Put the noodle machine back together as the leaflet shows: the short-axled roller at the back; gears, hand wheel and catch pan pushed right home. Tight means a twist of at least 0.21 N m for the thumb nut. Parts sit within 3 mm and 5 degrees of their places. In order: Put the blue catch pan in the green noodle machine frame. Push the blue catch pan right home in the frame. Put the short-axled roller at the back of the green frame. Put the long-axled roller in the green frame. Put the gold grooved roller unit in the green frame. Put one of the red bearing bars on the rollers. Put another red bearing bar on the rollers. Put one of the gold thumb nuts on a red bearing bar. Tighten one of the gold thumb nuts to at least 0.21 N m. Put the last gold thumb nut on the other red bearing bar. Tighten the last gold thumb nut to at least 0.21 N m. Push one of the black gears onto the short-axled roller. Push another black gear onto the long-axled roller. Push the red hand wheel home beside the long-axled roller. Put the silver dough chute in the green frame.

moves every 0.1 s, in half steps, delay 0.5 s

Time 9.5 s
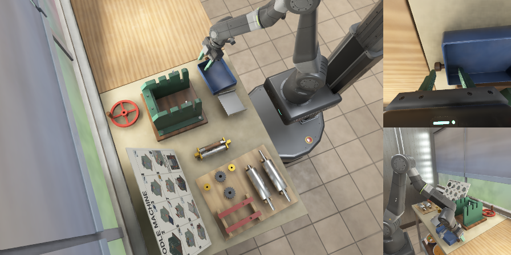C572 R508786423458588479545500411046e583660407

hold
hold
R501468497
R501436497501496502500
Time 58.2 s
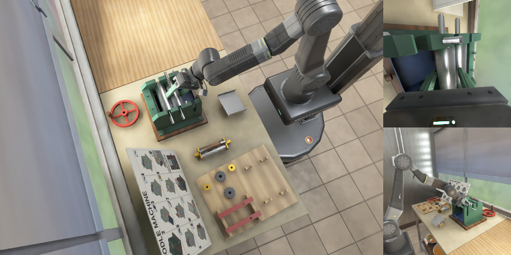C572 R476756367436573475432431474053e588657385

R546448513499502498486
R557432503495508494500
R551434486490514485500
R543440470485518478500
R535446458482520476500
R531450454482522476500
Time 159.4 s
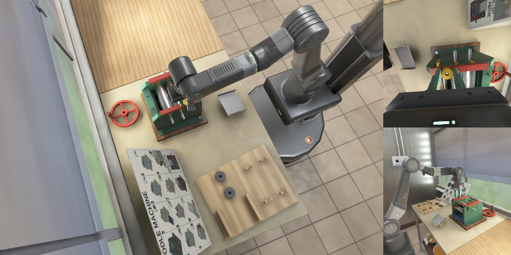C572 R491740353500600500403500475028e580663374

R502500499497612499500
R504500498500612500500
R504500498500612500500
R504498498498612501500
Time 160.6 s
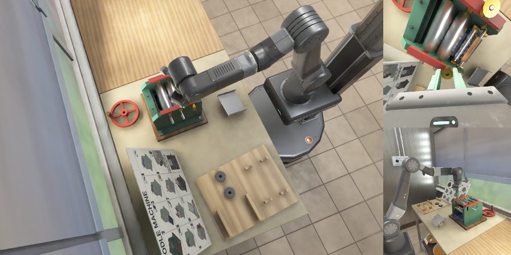C572 R491740353500600500562500578028e579663374

R503500501500612500500
R503500501500604500510
R503500501500566500500
R504500500500524500500
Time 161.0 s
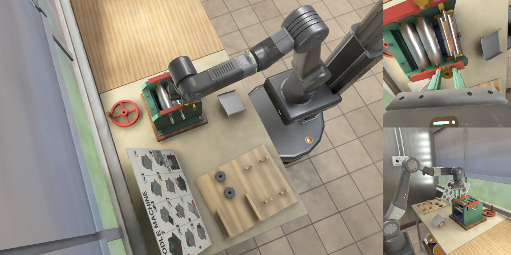C572 R491740352500600500599500517027e580663374

hold
R502498499498492501500
R500498500500456500500
R501498502500418500500
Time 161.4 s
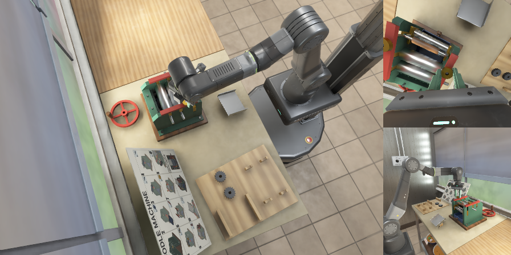C572 R491740352500600500574500432027e579663374

R501498502500398500500
R503498501500394500500
R503498501500396500500
R503498501500396500500
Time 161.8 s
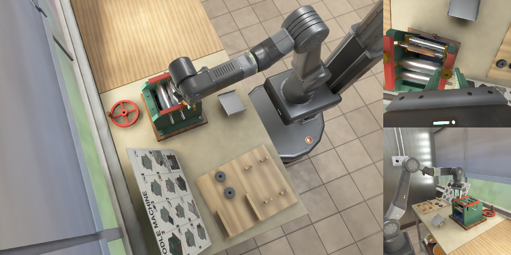C572 R491740352500600500568500426037e580663374

R501498502501394502500
R500498500501394502500
R502500499500396500500
R503500501500396500500
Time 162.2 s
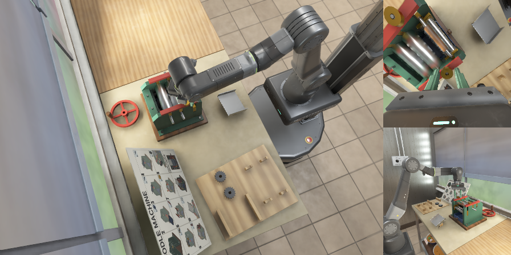C572 R491740352500600500597500476037e579663374

R503498501500394500500
R503498501500394500500
R500498500500396500500
R501498502501396502500
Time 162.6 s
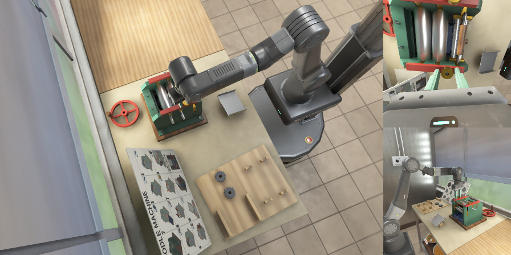C572 R491740352499600500585501552037e580663374

R503498501501394502500
R503498501503394501500
R502500499502394499500
R502500499500396500500
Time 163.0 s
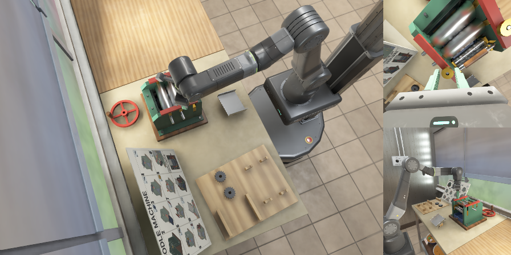C572 R491740352500600499514501599037e580663374

R501498502500396500500
R501498502501394502500
R503500501500394500500
R503498501500396500500
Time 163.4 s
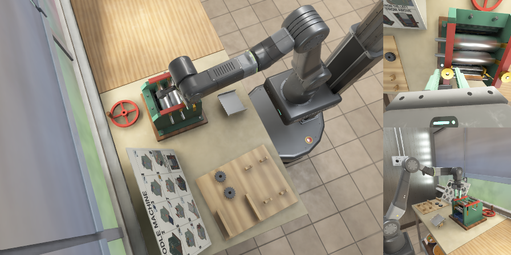C572 R491740352499600500440500580037e580663374

R501498502501396502500
R502498499501394502500
R502498499500394500500
R503498501500402500500
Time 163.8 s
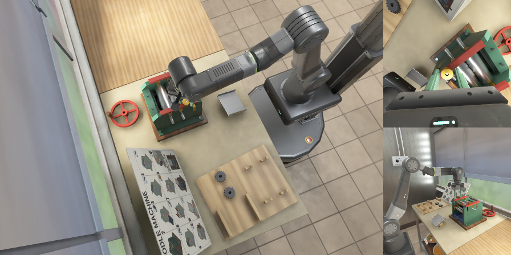C572 R491740352500600500403500524037e579663374

R503500501500440500500
R503498501500478500500
hold
R501498502500500500463
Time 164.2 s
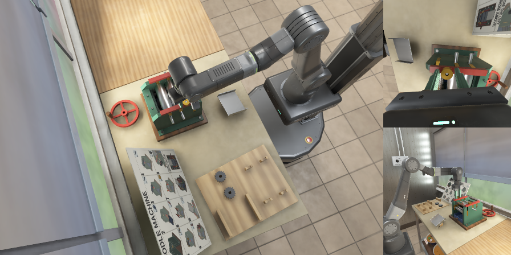C572 R491740352500600500414499448037e580663374

hold
hold
hold
hold
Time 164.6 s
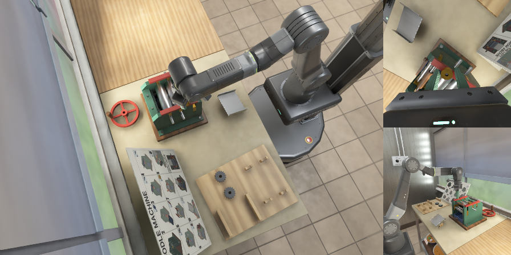C572 R491740352500600500456500410037e579663374

hold
R502500499500544500500
R502500499500588500500
R502500499498604501500
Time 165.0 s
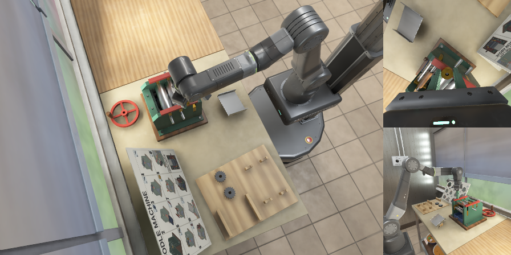C572 R491740353500600500456500410029e579663374

R502500499500606500500
R502500499500606500500
R502500499498604501500
R502500499500604500500
R502500499500606500500
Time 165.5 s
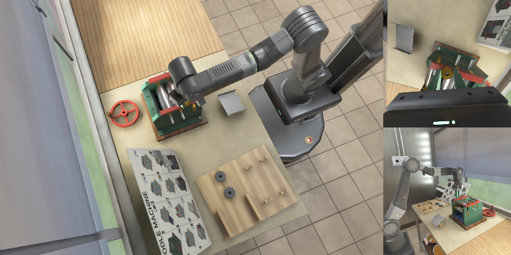C572 R491740353500600500430500428029e579663374

R502500499498606501500
R502500499498606501500
R502500499498606501500
R502500499500604500500
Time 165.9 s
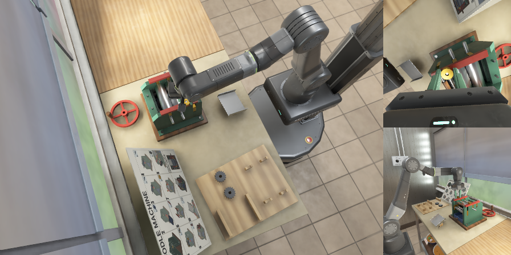C572 R491740353500600500400500508029e579663374

R502500499500604500500
R504500498498606501500
R504500498498606501500
R504500498498606501500
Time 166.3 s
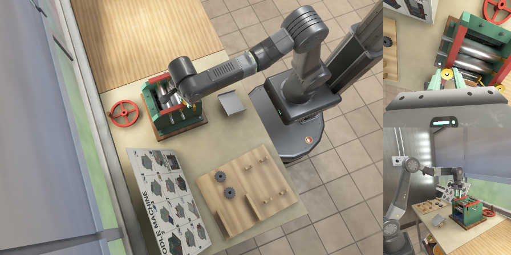C572 R491740353500600500428500570029e579663374

R504500498498606501500
R504500498498604501500
R504500498497604499500
R504500498497606499500
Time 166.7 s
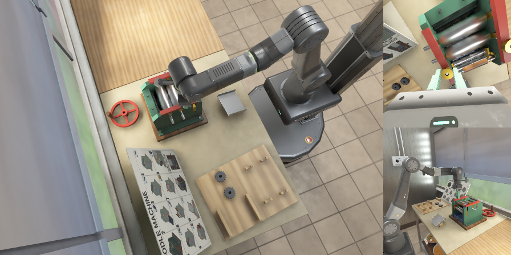C572 R491740353500600500509500600029e579663374

R504500498498606501500
R503500496498606501500
R503500496498606501500
R501500497498604501500
